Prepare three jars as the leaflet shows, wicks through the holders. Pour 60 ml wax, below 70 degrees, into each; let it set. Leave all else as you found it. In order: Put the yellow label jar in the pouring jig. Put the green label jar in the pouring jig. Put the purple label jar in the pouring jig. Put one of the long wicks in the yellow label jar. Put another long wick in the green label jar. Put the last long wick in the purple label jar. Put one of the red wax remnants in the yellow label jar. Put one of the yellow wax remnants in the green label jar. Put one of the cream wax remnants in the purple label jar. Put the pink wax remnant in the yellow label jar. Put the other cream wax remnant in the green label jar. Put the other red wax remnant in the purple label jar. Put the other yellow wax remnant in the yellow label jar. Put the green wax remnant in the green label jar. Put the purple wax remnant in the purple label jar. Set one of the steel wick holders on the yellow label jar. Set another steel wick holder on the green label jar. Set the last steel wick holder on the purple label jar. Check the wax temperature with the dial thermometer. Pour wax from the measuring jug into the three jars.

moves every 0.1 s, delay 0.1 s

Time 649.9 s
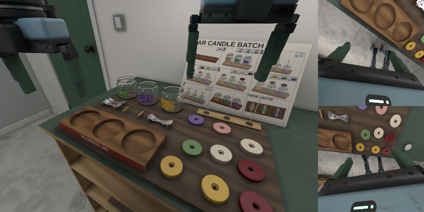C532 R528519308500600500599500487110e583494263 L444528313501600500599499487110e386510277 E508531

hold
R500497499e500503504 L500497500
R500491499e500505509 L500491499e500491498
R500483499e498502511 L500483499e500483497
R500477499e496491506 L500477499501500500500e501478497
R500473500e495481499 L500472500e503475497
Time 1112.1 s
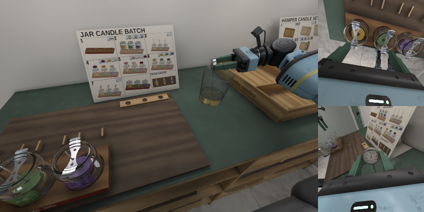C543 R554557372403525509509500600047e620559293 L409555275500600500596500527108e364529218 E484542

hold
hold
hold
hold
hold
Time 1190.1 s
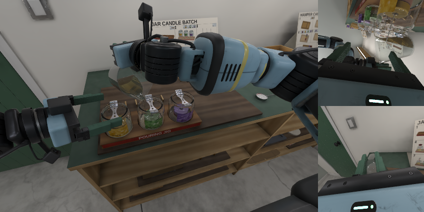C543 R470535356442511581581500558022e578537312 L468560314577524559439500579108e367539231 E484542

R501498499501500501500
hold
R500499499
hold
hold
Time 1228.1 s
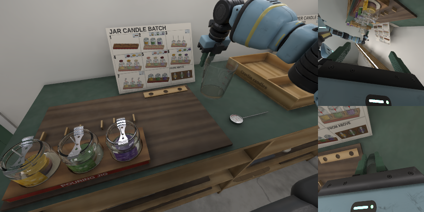C543 R555570395492597524596501527022e585530310 L370544260577524560438500579108e367541161 E484542

B513466500
B512469500
B512471500
B511474500
B509477501
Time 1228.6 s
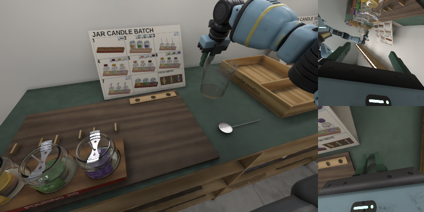C543 R560571394492597524596501527022e590531309 L375546259577524560439500579108e372542160 E484542

B508481501
R499498498500500499500 B506484500
B505488499
B503492500
B502496500
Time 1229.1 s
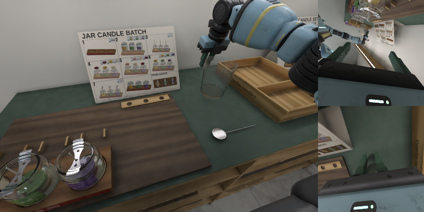C543 R555569396493597525596500528022e586529311 L370544260576524560438500579108e368540162 E484542

hold
hold
hold
hold
hold
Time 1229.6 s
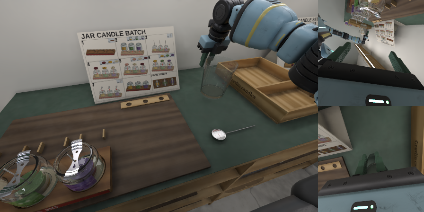C543 R554569395493597525596500528022e586529312 L369544260576524560438500579108e368540162 E484542

hold
hold
R501509498 Le499506502
R501519496
R502524496
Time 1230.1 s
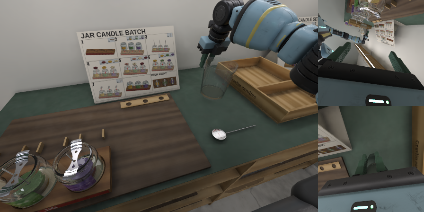C543 R554572395493597524596500527022e587530311 L369544260577524560439500579108e368540162 E484542

R500519498
R500516499
R500510499
R500505499
hold
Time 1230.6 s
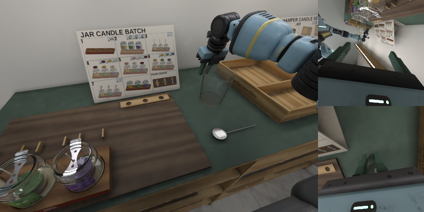C543 R555579394493597524596500528022e590534311 L369543260576524560438500579108e368540162 E484542

hold
hold
R500500500500500500538
hold
hold
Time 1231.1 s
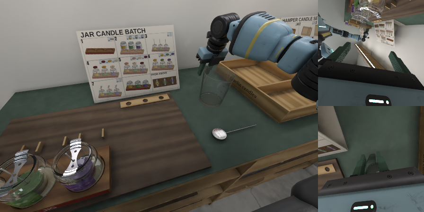C543 R554579394493597525596500528037e590534311 L369543260576524560438500579108e368540162 E484542

hold
hold
hold
R501496499
R501486496
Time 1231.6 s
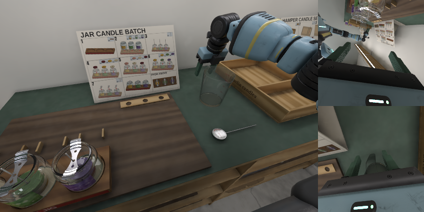C543 R555579394493597524596500528060e590534311 L369543260576524560438500579108e368540162 E484542

R502473493
R503462490
R503456489
R503455489e502479494
R503459489e501478494
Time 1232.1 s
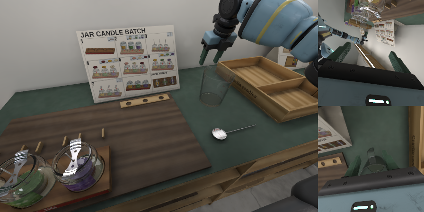C543 R556562389493597525596500528060e593528309 L369543260577524560438500579108e368540162 E484542

R503467491500500500500
R502478494
R501490498
hold
hold
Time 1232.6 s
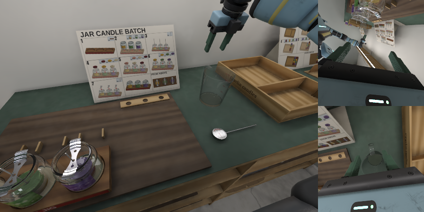C543 R555553383493597525596500527060e591524304 L366546259577524559439500579108e364544161 E484542

hold
hold
E514501
E541505
E575510
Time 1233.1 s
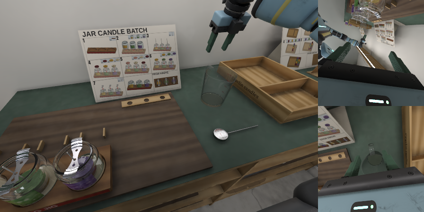C543 R557553382493597525597500526060e591524303 L367546260578524558440500580108e364544162 E486543

E605514
E622516
E622516
E605514
E572510
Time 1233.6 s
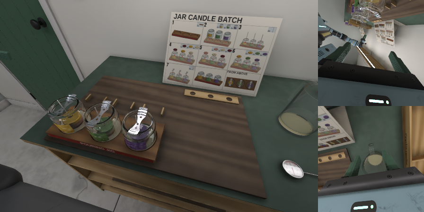C546 R625546343506597525597500476060e617518257 L400540327596524514486500599108e350538243 E518547

hold
hold
hold
hold
hold
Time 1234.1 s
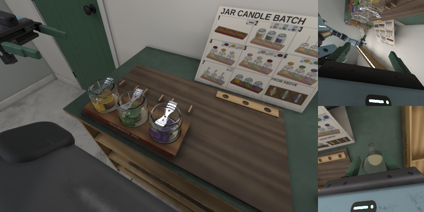C549 R650546305512597523588500453060e622517223 L427539344597524490510500599108e359537274 E529548

hold
hold
hold
hold
hold
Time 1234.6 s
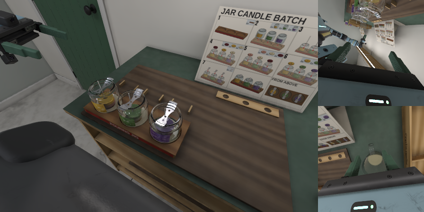C549 R650546305512597523588500453060e622517223 L427539344597524490510500599108e359537274 E529548

hold
hold
hold
hold
hold
